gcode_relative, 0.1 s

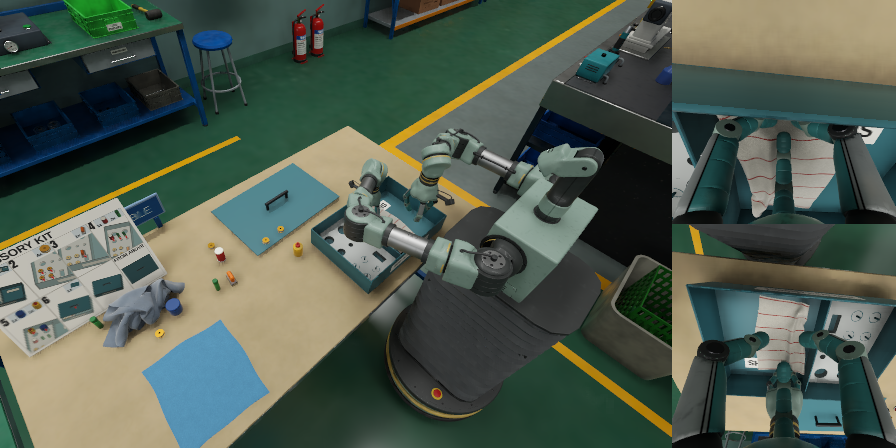R 348 68 189, 0 0 -100, 41 91 0, 40, tips 0 -28 146, 24 14 147, -25 14 147. L 543 87 19, 1 -1 -100, 59 -81 1, 19, tips 0 18 146, 15 -9 146, -15 -9 146. Base. Camera -1 855 1062, 43 -47 -77, -69 -72 5

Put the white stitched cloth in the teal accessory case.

T1 G91 G1 X0.0 Y0.0 Z0.0 A0.0 B0.0 C0.0 S40.1
T2 G91 G1 X-0.1 Y-1.5 Z0.0 A-0.1 B-0.1 C-0.5 S21.2
